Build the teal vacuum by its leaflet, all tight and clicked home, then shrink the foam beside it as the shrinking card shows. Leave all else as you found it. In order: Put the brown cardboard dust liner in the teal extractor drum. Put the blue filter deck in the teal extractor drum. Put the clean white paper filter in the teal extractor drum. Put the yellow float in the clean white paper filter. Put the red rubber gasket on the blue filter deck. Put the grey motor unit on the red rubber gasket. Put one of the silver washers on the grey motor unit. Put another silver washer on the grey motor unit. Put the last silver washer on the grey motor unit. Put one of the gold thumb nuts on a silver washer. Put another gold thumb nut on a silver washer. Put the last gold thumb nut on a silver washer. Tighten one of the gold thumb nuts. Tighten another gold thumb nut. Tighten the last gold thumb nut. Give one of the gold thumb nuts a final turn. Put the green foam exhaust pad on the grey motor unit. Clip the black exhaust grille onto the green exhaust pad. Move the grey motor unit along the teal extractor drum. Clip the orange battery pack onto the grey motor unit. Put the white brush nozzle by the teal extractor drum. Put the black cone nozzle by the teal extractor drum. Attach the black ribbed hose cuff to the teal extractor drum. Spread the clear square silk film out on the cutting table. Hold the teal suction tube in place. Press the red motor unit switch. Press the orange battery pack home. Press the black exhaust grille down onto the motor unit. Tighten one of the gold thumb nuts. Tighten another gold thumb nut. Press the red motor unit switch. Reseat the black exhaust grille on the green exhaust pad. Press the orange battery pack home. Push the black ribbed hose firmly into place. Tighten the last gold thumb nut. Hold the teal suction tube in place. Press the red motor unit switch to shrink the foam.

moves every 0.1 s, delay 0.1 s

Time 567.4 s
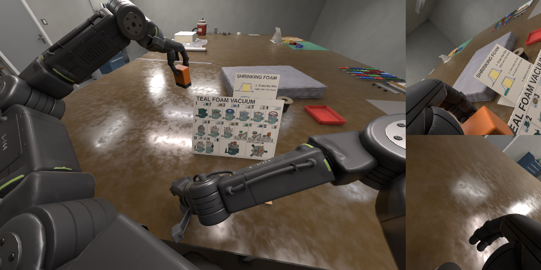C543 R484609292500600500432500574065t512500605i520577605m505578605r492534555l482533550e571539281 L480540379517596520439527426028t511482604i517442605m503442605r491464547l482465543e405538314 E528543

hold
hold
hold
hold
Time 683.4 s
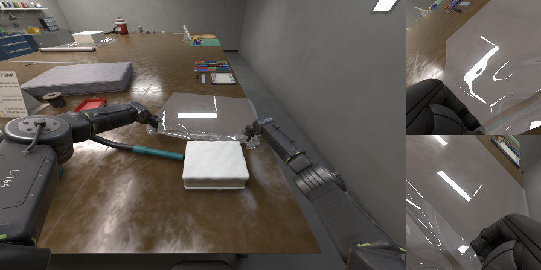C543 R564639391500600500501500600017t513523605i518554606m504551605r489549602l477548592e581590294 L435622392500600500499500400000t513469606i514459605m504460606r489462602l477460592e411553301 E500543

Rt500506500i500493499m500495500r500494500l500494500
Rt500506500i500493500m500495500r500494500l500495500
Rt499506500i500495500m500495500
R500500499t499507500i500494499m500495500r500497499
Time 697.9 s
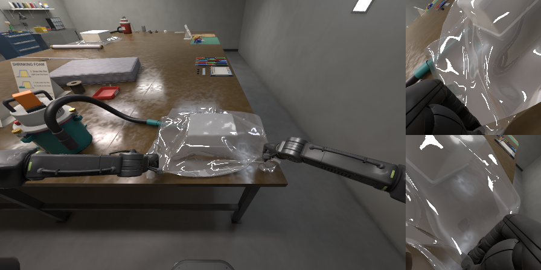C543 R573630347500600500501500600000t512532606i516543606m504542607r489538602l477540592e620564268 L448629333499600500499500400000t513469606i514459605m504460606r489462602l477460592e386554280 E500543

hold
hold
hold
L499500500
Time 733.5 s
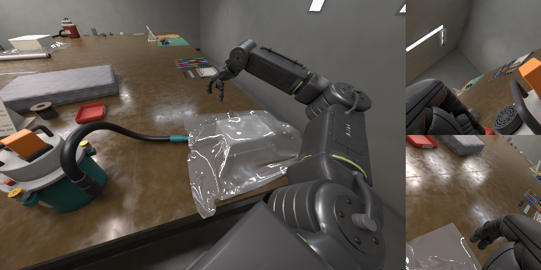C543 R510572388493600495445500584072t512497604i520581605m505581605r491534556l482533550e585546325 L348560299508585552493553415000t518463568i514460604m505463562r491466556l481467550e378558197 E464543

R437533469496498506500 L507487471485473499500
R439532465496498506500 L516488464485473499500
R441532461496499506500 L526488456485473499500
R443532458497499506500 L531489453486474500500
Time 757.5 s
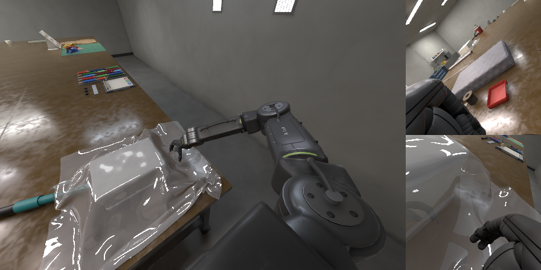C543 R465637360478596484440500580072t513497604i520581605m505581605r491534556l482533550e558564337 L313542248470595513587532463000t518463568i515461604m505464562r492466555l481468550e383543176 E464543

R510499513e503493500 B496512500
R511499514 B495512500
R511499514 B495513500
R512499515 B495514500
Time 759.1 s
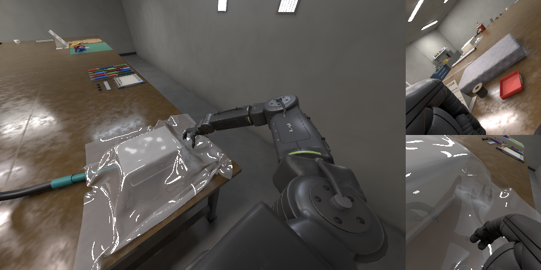C543 R481637382478596484440500580072t513497604i520581605m505581605r491534556l482533550e562559337 L313542248470595513587532463000t518463568i515461604m505464562r492466555l481468550e383543176 E464543

R513499517 B494516500
R513499517 B494515500
R513500516 B495515501
R513500516 B495515501
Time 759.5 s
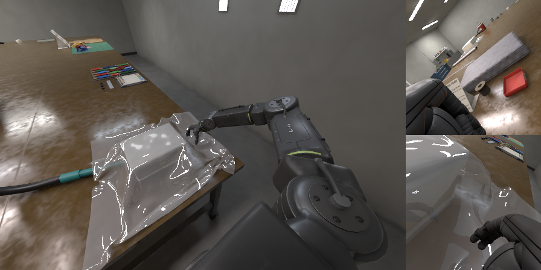C543 R485637389478596484441500581072t513497604i520581605m505581605r491534556l482533550e562560337 L313542248470595513587532463000t518463568i515461604m505464562r492466555l481468550e383543176 E464543

R512499516 B495515500
R512499515 B495514500
R512499514 B495513500
R512500514 B495513500
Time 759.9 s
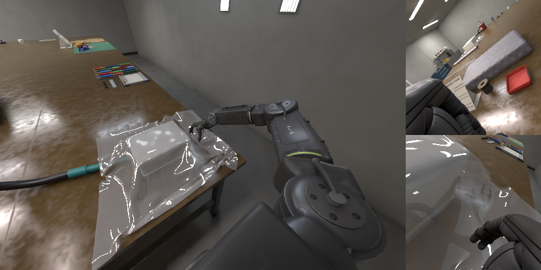C543 R489637394478596484441500581072t513497604i520581605m505581605r491534556l482533550e562562336 L313542248470595513587532463000t518463568i515461604m505464562r492466555l481468550e383543176 E464543

R511500514 B495512500
R510499513 B496512500
R509499512 B496511500
R508499511 B496510500
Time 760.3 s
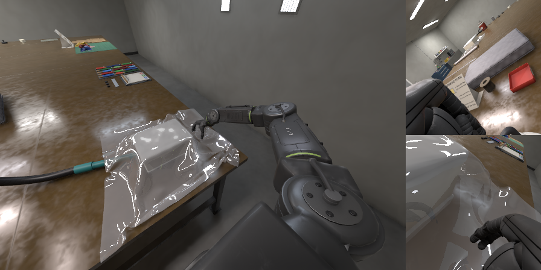C543 R492637399478596484441500581072t513497604i520581605m505581605r491534556l482533550e561565336 L313542248470595513587532463000t518463568i515461604m505464562r492466555l481468550e382543176 E464543

R508499510 B497510501
R509500510 B497509501
R507500509 B497508500
R507500508 B497507500
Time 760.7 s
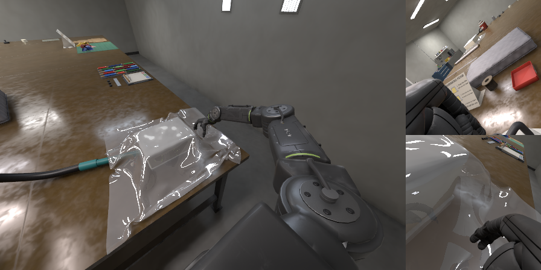C543 R495637403478596484441500581072t513497604i520581605m505581605r491534556l482533550e560567336 L313542248470595513587532463000t518463568i515461604m505464562r492466555l481468550e383543176 E464543

R507500506 B498506500
R506499506 B498506500
R504499505 B498505500
R503499504 B499504500
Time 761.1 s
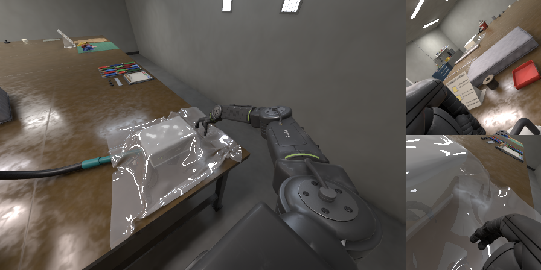C543 R497637406478596484441500581072t513497604i520581605m505581605r491534556l482533550e559568336 L313542248470595513587532463000t518463568i515461604m505464562r492466555l481468550e382543176 E464543

R503499502
R503500502 B499502500
hold
hold
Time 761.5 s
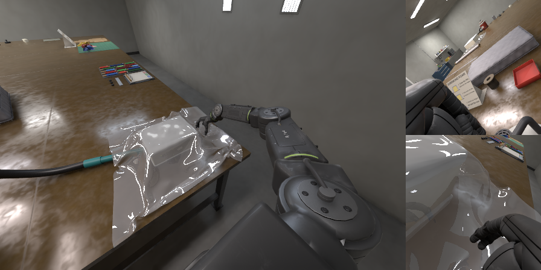C543 R498637407478596484441500581072t513497604i520581605m505581605r491534556l482533550e559569336 L313542248470595513587532463000t518463568i515461604m505464562r492466555l481468550e383543176 E464543

hold
hold
hold
hold
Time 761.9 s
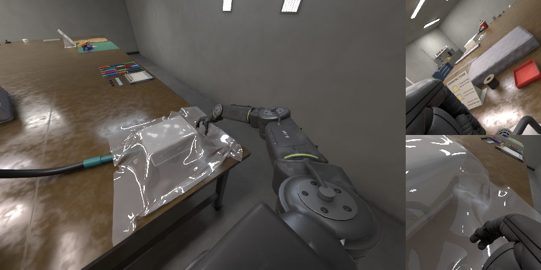C543 R498637407478596484441500581072t513497604i520581605m505581605r491534556l482533550e558569336 L313542248470595513587532463000t518463568i515461604m505464562r492466555l481468550e382543176 E464543

hold
hold
E504500
E524498
E555496
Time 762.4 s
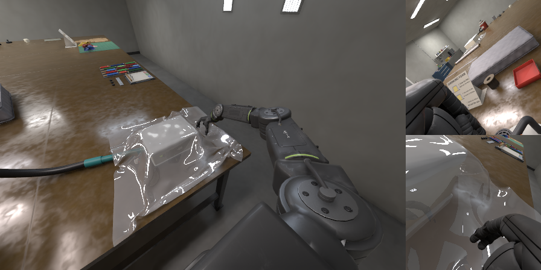C543 R500637407478596484442500581072t513497604i520581605m505581605r491534556l482533550e559569336 L313542250471595514587532462000t518463568i515461604m505464562r492466555l481468550e382543177 E464543

E587493
E607491
E609491
E590493
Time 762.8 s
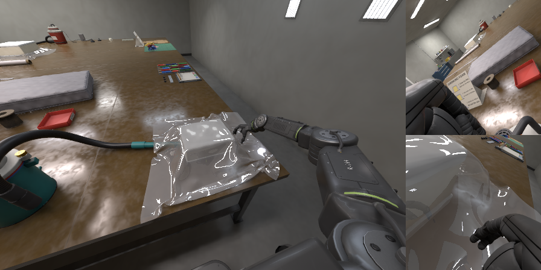C541 R563637395474596493475500597072t513497604i520581605m505581605r491534556l482533550e594569307 L332542314477595523567532433000t518463568i515461604m505464562r492466555l481468550e371543222 E485541

E557496
hold
hold
hold
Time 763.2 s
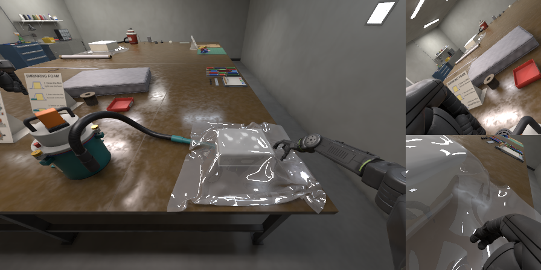C540 R603638373473596500500500600072t513497604i520581605m505581605r491534556l482533550e610570281 L359543353484595528548532419000t518463568i515461604m505464562r492466555l481468550e374544254 E500540

hold
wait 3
L502511500
L504523502
L505533503500501500500
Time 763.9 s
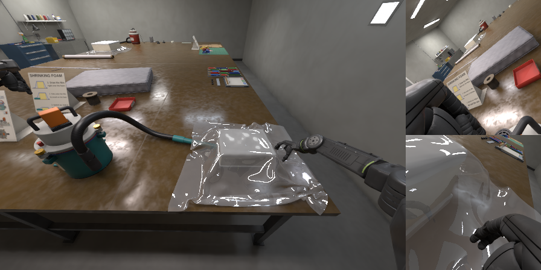C540 R604638373473596500500500600072t513497604i520581605m505581605r491534556l482533550e611570280 L360544354484595528548532418000t518463568i515461604m505464562r492466555l481468550e374544255 E500540

L505534504
L503529502
L502522500
L501513499
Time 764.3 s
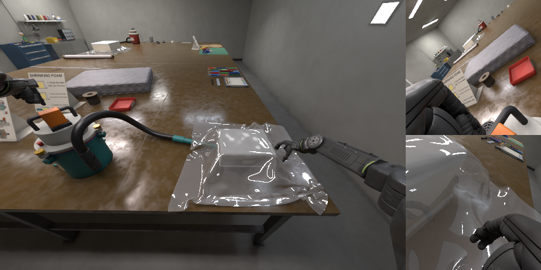C540 R604638373473596500500500600072t513497604i520581605m505581605r491534556l482533550e611570280 L362555356484595528547533418000t518463568i515461604m505464562r492466555l481468550e373547253 E500540

L501506499
hold
hold
hold
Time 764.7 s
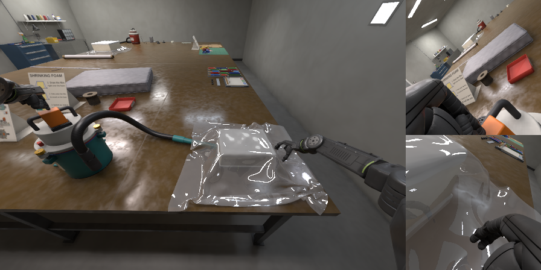C540 R604638373473596500500500600072t513497604i520581605m505581605r491534556l482533550e611570280 L362558356484595528547532418000t518463568i515461604m505464562r492466555l481468550e373548252 E500540

L501501499
L501503499
L500505499
L500506499
L500508499
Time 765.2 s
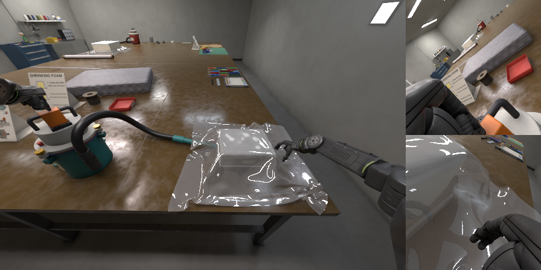C540 R604638373473596500500500600072t513497604i520581605m505581605r491534556l482533550e611570280 L362559356484595528547533418000t518463568i515461604m505464562r492466555l481468550e373548252 E500540

L499510499i500498501
L498512500i500498501
L498514500
Li500501500
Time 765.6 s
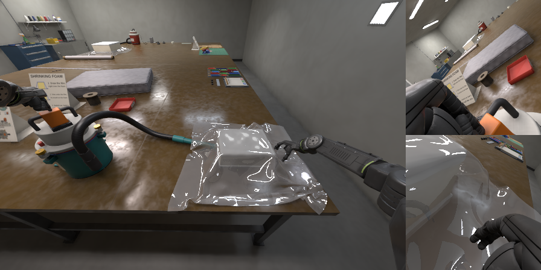C540 R604638373472596500500500600072t513497604i520581605m505581605r491534556l482533550e610570281 L362560356484594530547534418000t518463568i514458605m505464562r492466555l481468550e372549253 E500540

L497514502498500500500
Li500503499
Li501504499
Li501505498
hold
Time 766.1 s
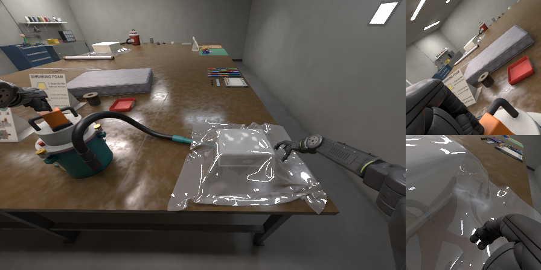C540 R603638374472596500500500600072t513497604i520581605m505581605r491534556l482533550e609570282 L362560357483594530547535419000t518463568i514457606m505464562r492466555l481468550e371549253 E500540

Li501505498
Li501508497
Li501507498
hold
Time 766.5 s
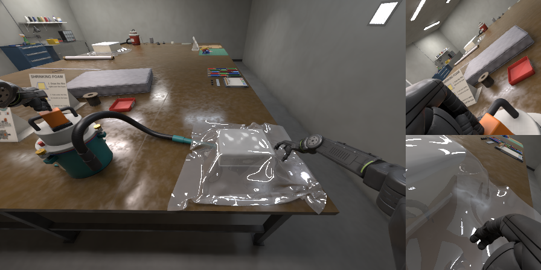C540 R603638374472596500500500600072t513497604i520581605m505581605r491534556l482533550e609570282 L362560357483594530547535419000t518463568i514457605m505464562r492466555l481468550e371549253 E500540

L497516502i501507498
L497518502
L497520502
L497522502
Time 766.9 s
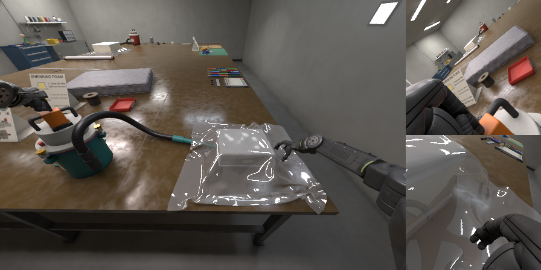C540 R603638374472596500500500600072t513497604i520581605m505581605r491534556l482533550e609570282 L362560357483594531547535419000t518463568i514457605m505464562r492466555l481468550e371549253 E500540

L496522503
Li501509497
L495522504i502510497
Li502511496
Li502512496
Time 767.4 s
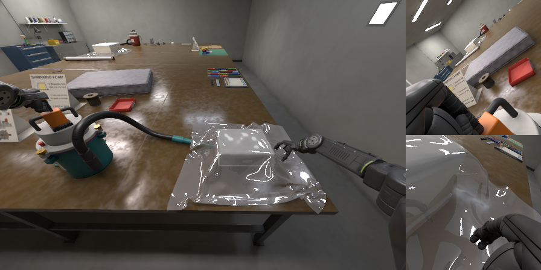C540 R603638374472596501500500600072t513497604i520581605m505581605r491534556l482533550e609570282 L361560357483593532546536419000t517463568i514455606m505464562r492466555l481468550e371550253 E500540

Li502513495
hold
Li503516494
Li503517493
Li503518493
Li503517493
hold
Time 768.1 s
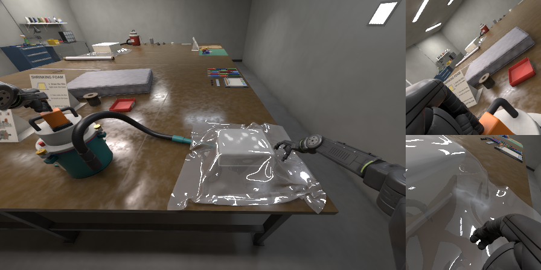C540 R603638374472596501500500600072t513497604i520581605m505581605r491534556l482533550e609570282 L361560357483593532546536419000t517463568i514455606m505464562r492466555l481468550e371550253 E500540

Li502517493
L496516504i503518492
L496508504i503519492
L496498503i504520491
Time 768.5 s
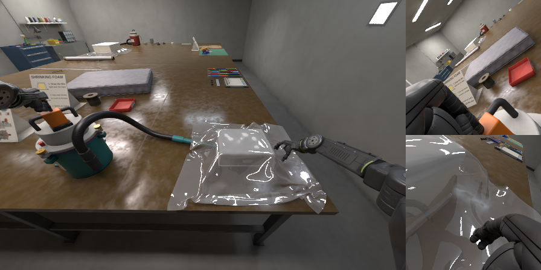C540 R603638374472596500500500600072t513497604i520581605m505581605r491534556l482533550e609570282 L361560357483593531547536419000t517463568i514456606m505464562r492466555l481468550e371550253 E500540

L497489502i504519491
L499474499
L501460496i501505497
L502464496i499496502
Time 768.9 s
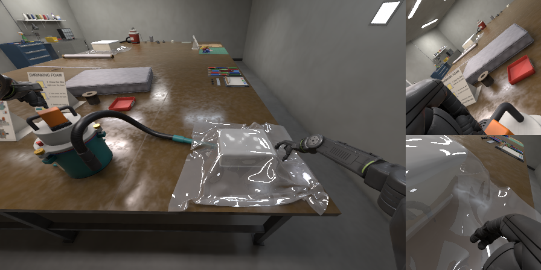C540 R604638373473596500500500600072t513497604i520581605m505581605r491534556l482533550e611570280 L362555356484595528547532418000t517464568i517471599m505464562r492466555l481468550e373548253 E500540

Li499494503
Li499493504
Li499493503
Li499495502
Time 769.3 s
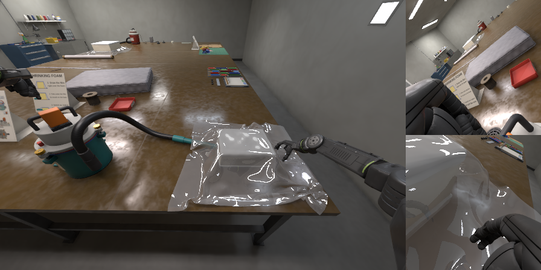C540 R604638373473596500500500600072t513497604i520581605m505581605r491534556l482533550e611570280 L362548356484595528547532418000t517463567i515464603m505464562r492466555l481468550e374546256 E500540

L500499498i499499500
Li500499500
L501499498i500499500
hold
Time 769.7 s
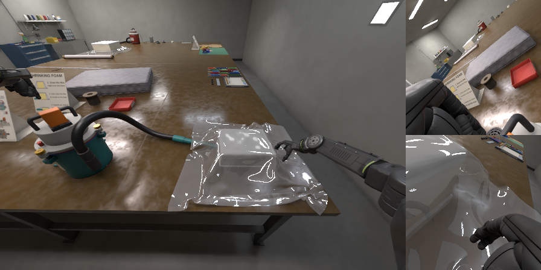C540 R604638373473596500500500600072t513497604i520581605m505581605r491534556l482533550e611570280 L362548356484595528547533418000t517463568i515463604m505464562r492466555l481468550e374546256 E500540

L499500499
L489503506501494495500e503495507
L476506515502486489500
L465509522503480485500
L461511525504477484500
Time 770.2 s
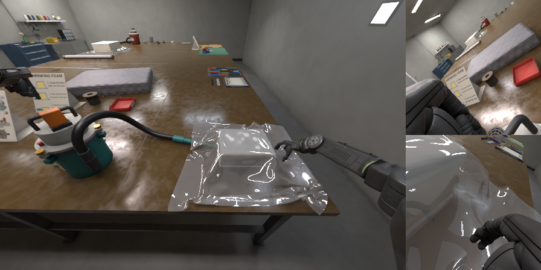C540 R604638373473596500500500600072t513497604i520581605m505581605r491534556l482533550e611570280 L359549358487595528554530421000t517463568i515463604m505464562r492466555l481468550e375545258 E500540

L462514524504477484500
L466517521504479485500
L476523514503485490500
L486529507502491495500
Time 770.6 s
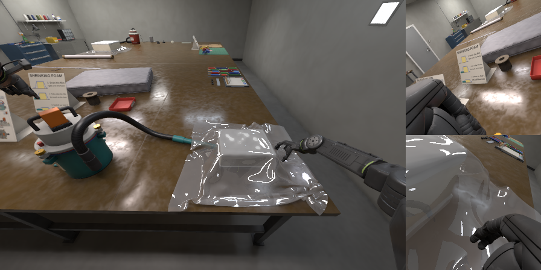C540 R604638373473596500500500600072t513497604i520581605m505581605r491534556l482533550e611570280 L346554367499596530577520439000t517463568i515463604m505464562r492466555l481468550e380542269 E500540

L494533502
L498534500
L499530499
L500523499500500500500
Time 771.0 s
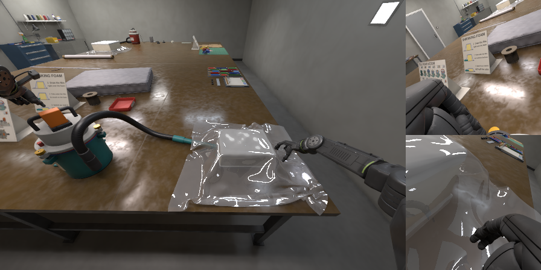C540 R604638373473596500500500600072t513497604i520581605m505581605r491534556l482533550e611570280 L343564369501595531582517445000t517463568i515463604m505464562r492466555l481468550e381546271 E500540

L501514499
hold
hold
hold
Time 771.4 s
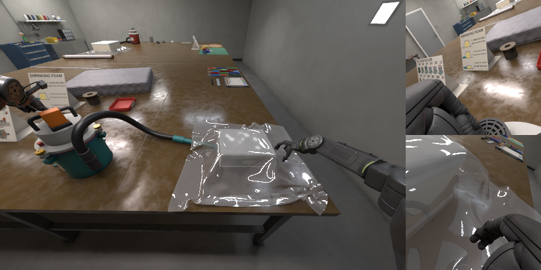C540 R604638373473596500500500600072t513497604i520581605m505581605r491534556l482533550e611570280 L342571369501595531582517445000t517463568i515463604m505464562r492466555l481468550e380548270 E500540

L500502498
L500505498
L500507499
L501508499
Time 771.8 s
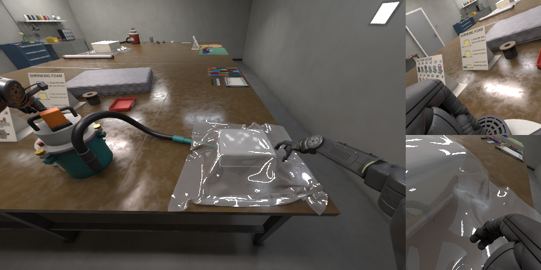C540 R604638373473596500500500600072t513497604i520581605m505581605r491534556l482533550e611570280 L342572369501595531582517445000t517463568i515463604m505464562r492466555l481468550e380549270 E500540

L501509499
L500511499e500500502
L499512500i499498501
L499512500i499498501
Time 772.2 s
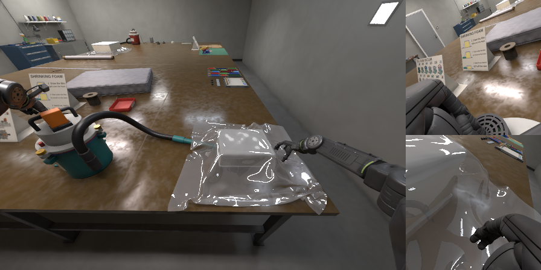C540 R604638373472596500500500600072t513497604i520581605m505581605r491534556l482533550e610570281 L342572370500595532582518446000t517463568i515461604m505464562r492466555l481468550e379549271 E500540

Li499497501
hold
Li500499500
hold
Li499500500
